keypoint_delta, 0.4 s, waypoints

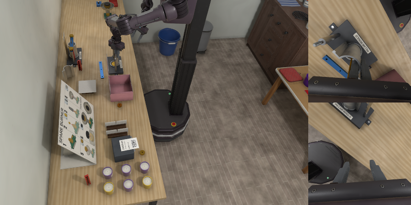R -43 1174 1615, -36 93 -11, -78 -24 58, 50. L -170 1196 1417, 2 100 -6, 85 -4 -52, 5. Base. Camera 2105, 7 77 64, 100 -9 0

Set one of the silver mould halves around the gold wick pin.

R500500499500500501500501501 L503504488493502515500500510 B500500500
